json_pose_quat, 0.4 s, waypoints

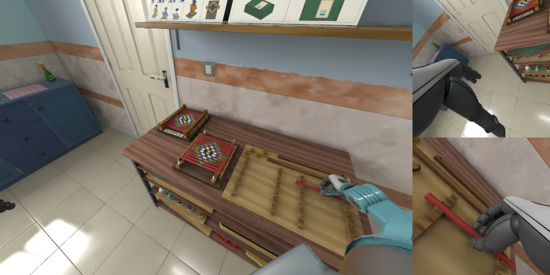R 235 -641 836, 8 -11 -99, 64 -76 14, 15, tips 15 31 124, 24 61 125, 6 62 125. L 367 336 1105, 0 0 -100, -100 0 0, 96, tips 15 12 123, 21 -106 124, 4 -106 125. Base. Head -22 41. Camera 127 -31 1432, 70 -28 -65, -37 -93 0
{"right": {"position": [0.235, -0.641, 0.836], "rotation": [0.064, 0.937, 0.342, 0.022], "gripper": 0.015, "thumb": [0.015, 0.031, 0.124], "index": [0.024, 0.061, 0.125], "middle": [0.006, 0.062, 0.125]}, "left": {"position": [0.367, 0.336, 1.105], "rotation": [0.000, 0.707, -0.707, 0.000], "gripper": 0.096, "thumb": [0.015, 0.012, 0.123], "index": [0.021, -0.106, 0.124], "middle": [0.004, -0.106, 0.125]}, "base": [0.000, 0.000, 0.000], "head": [-0.379, 0.713]}

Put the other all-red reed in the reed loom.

{"right": {"position": [0.235, -0.641, 0.834], "rotation": [0.062, 0.936, 0.345, 0.024], "gripper": 0.000, "thumb": [0.017, 0.053, 0.117], "index": [0.022, 0.049, 0.122], "middle": [0.005, 0.050, 0.121]}, "head": [-0.362, 0.711]}
